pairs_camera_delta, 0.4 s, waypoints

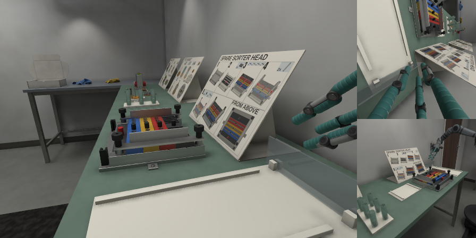R 224 18 314, -20 41 89, -66 -73 19, 36. Base. Camera 248, -2 -95 -30

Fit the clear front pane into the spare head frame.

position x=+26 y=+35 z=-2 rotation rx=+0.2 ry=+0.3 rz=+0.0 | base forward=+0 left=+0 turn_left=+0.0
